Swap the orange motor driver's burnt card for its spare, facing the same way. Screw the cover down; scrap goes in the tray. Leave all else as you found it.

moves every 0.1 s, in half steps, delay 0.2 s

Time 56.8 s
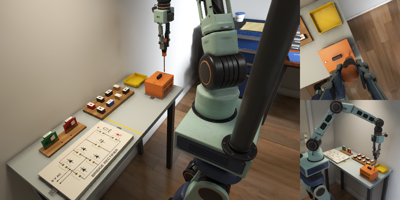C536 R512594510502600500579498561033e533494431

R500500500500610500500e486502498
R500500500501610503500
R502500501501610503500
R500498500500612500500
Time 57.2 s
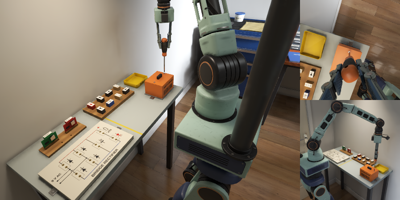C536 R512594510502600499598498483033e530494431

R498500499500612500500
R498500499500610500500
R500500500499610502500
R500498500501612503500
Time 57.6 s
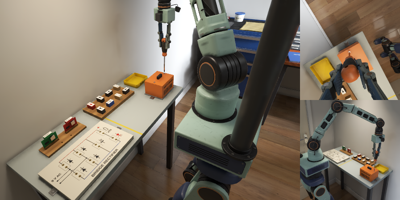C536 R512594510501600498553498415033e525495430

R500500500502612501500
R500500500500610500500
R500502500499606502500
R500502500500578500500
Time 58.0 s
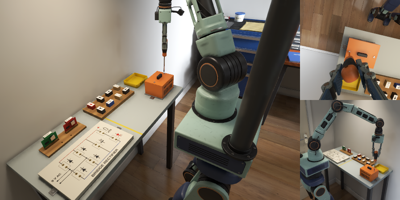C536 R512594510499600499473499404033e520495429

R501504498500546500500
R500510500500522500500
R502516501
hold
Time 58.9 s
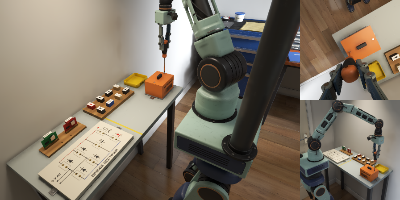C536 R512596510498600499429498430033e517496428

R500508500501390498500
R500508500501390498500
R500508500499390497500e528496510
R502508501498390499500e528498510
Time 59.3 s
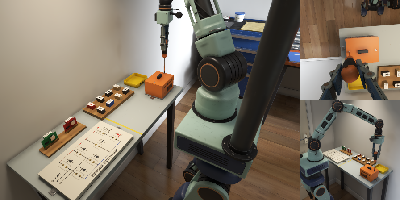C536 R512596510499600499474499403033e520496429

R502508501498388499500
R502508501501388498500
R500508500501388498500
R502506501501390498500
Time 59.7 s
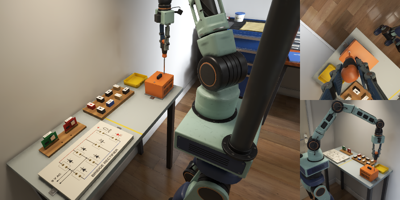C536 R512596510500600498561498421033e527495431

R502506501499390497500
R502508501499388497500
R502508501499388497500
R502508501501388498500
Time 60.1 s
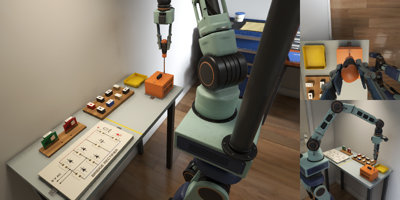C536 R512596510502600499599498490033e531494432

R502508501501388498500
R502508501499390497500
R502508501499388497500
R502508501501390498500
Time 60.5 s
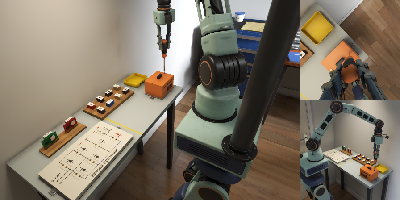C536 R512596510501600501575498566033e535494432

R502508501501390498500e531500505
R502508501502388496500
R503508503501388498500
R503508503501390498500
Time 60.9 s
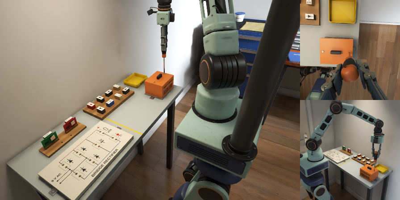C536 R511596510501600501503499600033e541494433

R501508503503388499500
R502508501503388499500
R501508503503388499500
R501508503503394499500
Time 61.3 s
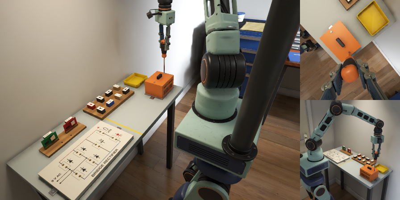C536 R512596510499600501429499571033e546495435

R499508502503434499500
R499508502502476501500
R499508502500494500500
hold
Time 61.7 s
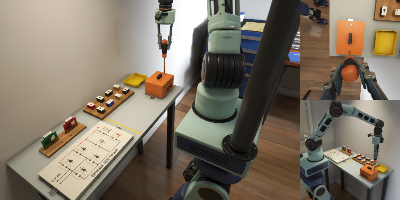C536 R512596510499600501402499519033e549496436

hold
R500490500500500500500
R497474497499502497500
R488458477499520497500
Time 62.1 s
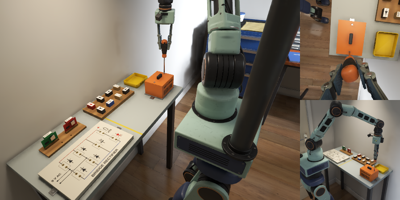C536 R512596510499600501402499518033e549496436

R474460451498542499500
R462476428500566500500
R454496416499586502500
R453506415499596502500
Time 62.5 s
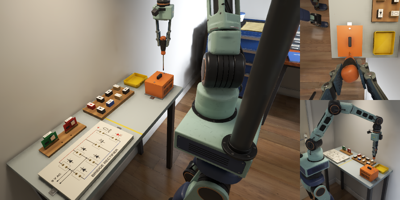C536 R508588503500600500408500540033e545490427

R458508422497598501500
R471514447497598501500
R485520474499598502500
R495514491499596502500
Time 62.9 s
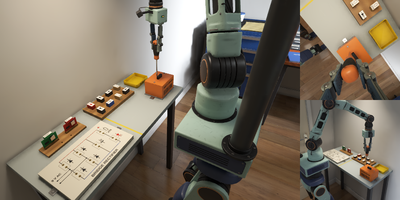C536 R499590486501600501457500590033e540485416

R499504497499598502500e496500498
R500500500499598502500
R502500501499598502500
R500500500499596502500
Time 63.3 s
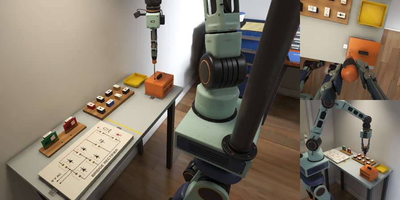C536 R498592484501600500529500596033e538485415

R500498500499596502500
R500500500499598502500
R500500500500600500500
R500500500500598500500
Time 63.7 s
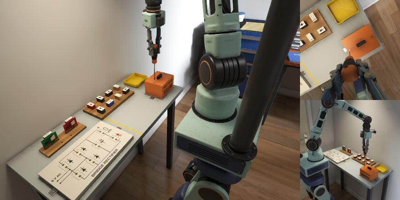C536 R498592484500600500585500552033e536484414

R500498500500598500500
R500498500499598502500
R500500500499596502500
R500500500499598502500
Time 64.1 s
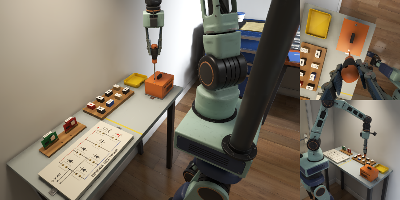C536 R498592484500600500598500482033e533484413

R500500500500598500500
R500500500500596500500
R500500500502598501500
R500500500502598501500e497500497
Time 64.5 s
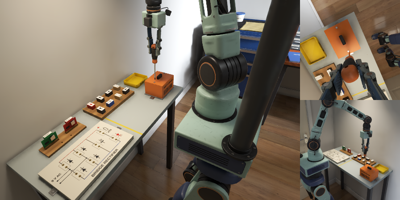C536 R498592484500600500561500421033e531484412

R500498500499598502500
R502498501499598502500
R500500500499594502500
R498500499500578500500
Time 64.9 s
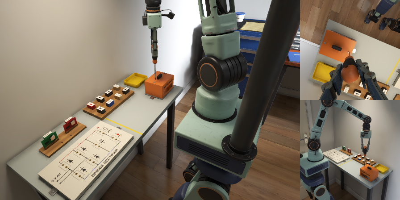C536 R498592484500600500492500400033e530484411

R500500500500556500500
R500500500500530500500
R501500498500510500500
hold
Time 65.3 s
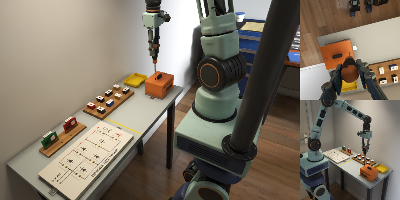C536 R498592484500600500444500417033e528484411

hold
R497506507499500502500
R492512512497500503500
R493514510
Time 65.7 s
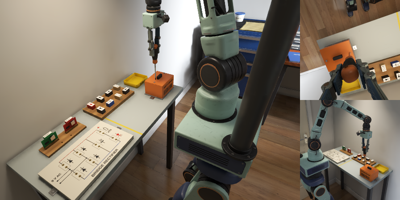C536 R498592484500600500442500418033e528485411

R497512503
R498510499502500501500
R500510500
R500510500
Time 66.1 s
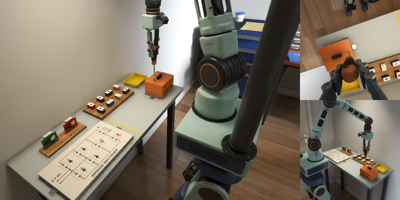C536 R497595486499600499442498418033e527486414

R500510500
hold
hold
R500506500498456499500
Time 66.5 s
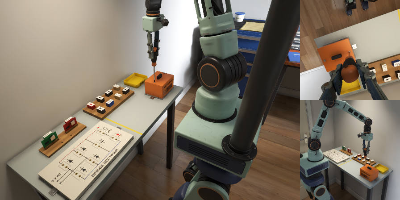C536 R497597486499600499442499418033e526486414

R500508500498412499500
R500508500500396500500
R501508498500394500500
R501506498501394498500
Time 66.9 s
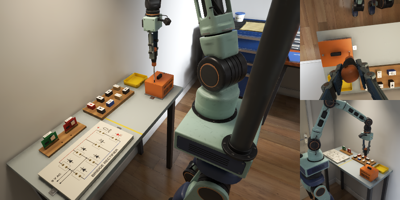C536 R496597486499600499470499405033e527486415

R500506500501394498500
R502506501499396497500e516502514
R502506501501394498500
R502506501501394498500
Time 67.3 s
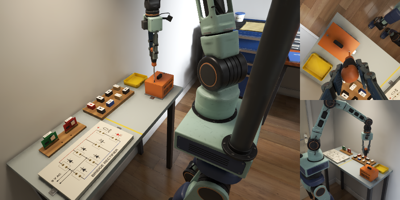C536 R496597485500600499554499416033e530486417

R502506501501394498500
R501506503501394498500
R502506501500394500500
R500506500501394498500
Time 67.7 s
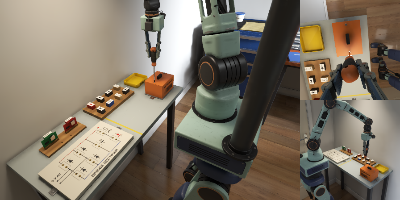C536 R497597486502600499598498479033e533486418

R500506500501396498500
R499506502501394498500
R501506503500394500500
R499506502500394500500e522502510
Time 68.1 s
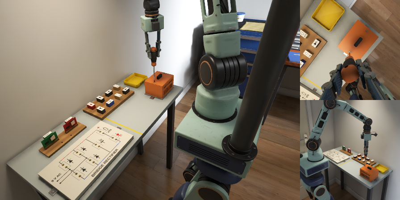C536 R497597485502600501584498555033e536486419

R500506500501394498500
R500506500501394498500
R502506501500394500500
R501506503500394500500
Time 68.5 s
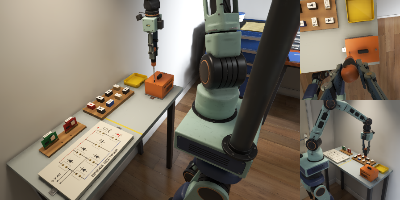C536 R497597486501600501521499598033e539486420

R499506502502394501500
R500506500503394499500
R500504500503402499500e524504511
R499496502502438501500
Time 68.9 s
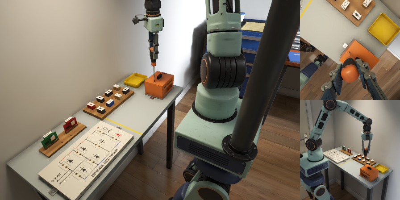C536 R497597486500600501445499584033e543487422

R501488503499486502500
R499486502502542501500
R500494500502586501500
R498498499500606500500
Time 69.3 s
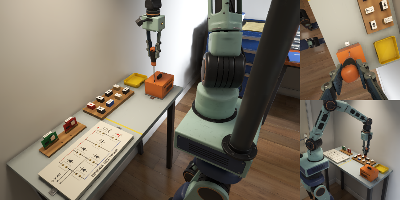C536 R497595486499600501423499564033e545487421

R500500500497610501500
R500498500499610502500
R500498500499610502500
R501498498500610500500
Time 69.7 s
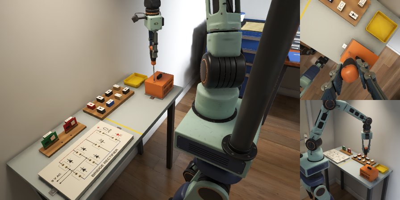C536 R497595486500600501490499600033e540486419

R500500500500610500500
R500500500500610500500
R500500500499610502500
R500500500499610502500e494502499
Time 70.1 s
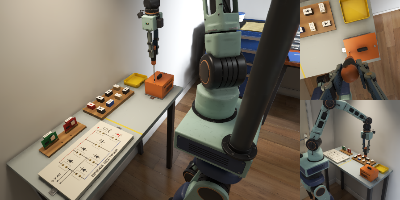C536 R497595486502600501567498574033e536486418

R500500500499612502500
R500500500499612502500
R500500500499610502500
R500500500500612500500
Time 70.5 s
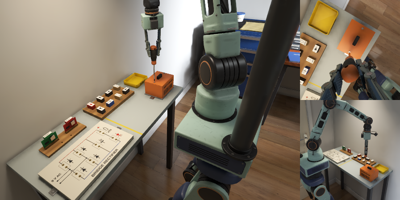C536 R497595486502600499600498500033e534486417

R500500500500612500500
R500500500500612500500
R500498500501610503500
R500498500501610503500
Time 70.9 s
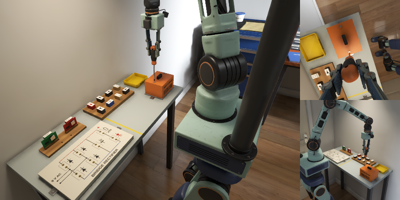C536 R497595486501600498574498433033e532486417

R501500498499610502500
R500502500500612500500
R500502500500606500500e495500498
R500502500500578500500
